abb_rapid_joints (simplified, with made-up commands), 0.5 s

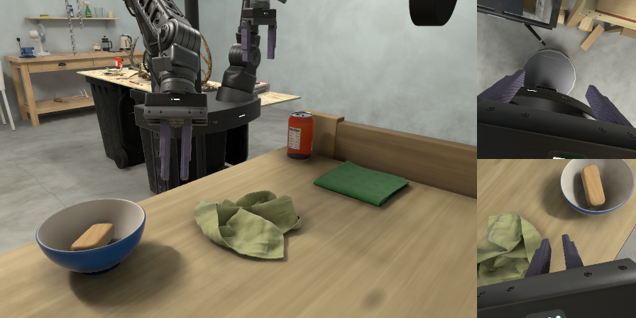R joints 27 29 1 79 -46 36 41, 622 -579 92, 40 -40 -83, -69 -73 2, 22. L joints -92 9 -47 107 -8 81 47, 321 -11 240, 0 0 -100, 0 -100 0, 110. Torso joints 595. Camera 1108 -916 339, -65 67 -36, 72 70 0
T_ROB_R: MoveAbsJ [27.2,28.6,1.4,79.0,-46.0,36.3,41.3], v10, fine, tool0;
T_ROB_R: g_MoveTo 22.3;
T_ROB_L: MoveAbsJ [-91.7,9.2,-46.7,106.9,-7.6,80.9,46.6], v10, fine, tool0;
T_ROB_L: g_MoveTo 110.0;
Set_torso [594.6];

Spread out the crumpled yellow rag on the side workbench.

T_ROB_R: MoveAbsJ [14.7,28.7,-4.0,88.0,-56.6,36.4,60.2], v200, fine, tool0;
T_ROB_L: MoveAbsJ [-91.7,9.2,-46.7,106.9,-7.7,81.0,46.7], v10, fine, tool0;
